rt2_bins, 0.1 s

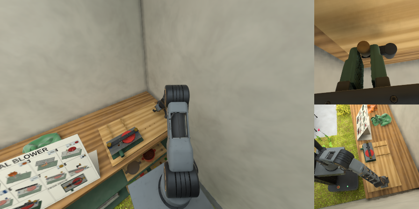R 586 -218 69, 51 8 -86, -10 99 3, 14. Base. Camera 12 125 737, 64 -37 -67, -50 -87 0

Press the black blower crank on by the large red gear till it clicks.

0 125 136 136 126 142 128 254 128 128 128
